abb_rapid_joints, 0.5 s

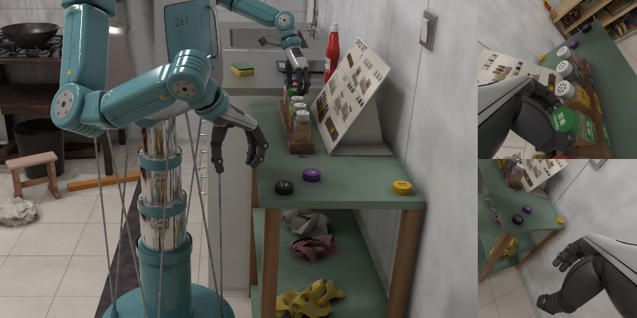R joints 17 34 4 103 65 -95 -47, 422 -309 213, 0 0 -100, 50 86 0, 54, tips 15 12 124, 21 81 126, 4 81 125. L joints -58 48 37 112 92 -46 -57, 214 452 123, 1 -1 -100, -83 56 -1, 40, tips 15 -18 124, 22 -73 125, 4 -73 125. Torso joints 480. Base. Camera 912 -1187 680, -44 80 -41, 87 49 1
T_ROB_R: MoveAbsJ [17.4,33.5,3.9,102.5,65.3,-94.6,-46.8], vmax, fine, tool0;
T_ROB_R: g_MoveTo 54.1;
T_ROB_R: Set_thumb [15.2,12.1,124.3];
T_ROB_R: Set_index [21.2,81.0,125.6];
T_ROB_R: Set_middle [4.0,81.4,125.3];
T_ROB_L: MoveAbsJ [-58.4,47.9,37.0,112.3,92.2,-46.3,-57.0], vmax, fine, tool0;
T_ROB_L: g_MoveTo 39.6;
T_ROB_L: Set_thumb [15.3,-18.3,124.3];
T_ROB_L: Set_index [21.8,-72.7,125.3];
T_ROB_L: Set_middle [3.9,-73.1,125.3];
Set_torso [480.1];
Set_base [0.0,0.0,0.0];

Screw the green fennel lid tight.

T_ROB_R: MoveAbsJ [17.4,33.5,3.9,102.5,65.4,-94.6,-46.9], vmax, fine, tool0;
T_ROB_R: g_MoveTo 53.8;
T_ROB_R: Set_thumb [15.2,12.7,124.5];
T_ROB_R: Set_index [21.1,81.2,125.6];
T_ROB_R: Set_middle [4.1,80.9,125.4];
T_ROB_L: MoveAbsJ [-33.2,65.3,15.2,94.4,105.0,-81.0,-108.8], vmax, fine, tool0;
T_ROB_L: g_MoveTo 24.6;
T_ROB_L: Set_thumb [16.3,-35.5,121.3];
T_ROB_L: Set_index [21.1,-61.3,123.1];
T_ROB_L: Set_middle [4.2,-67.6,124.1];
Set_base [0.0,0.1,0.0];
